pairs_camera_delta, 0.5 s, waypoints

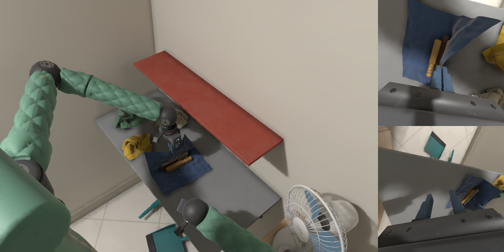R 10 330 1136, -6 26 96, -90 -43 6, 40. L -77 112 1369, 6 74 67, -62 -50 61, 2. Base. Camera 1164, 0 -69 -72

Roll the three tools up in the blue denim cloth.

R: position x=+0 y=+0 z=+0 | L: position x=+15 y=+17 z=-11 rotation rx=+13.0 ry=-7.3 rz=+6.9 grip=-1 | base forward=+0 left=+0 turn_left=+0.0
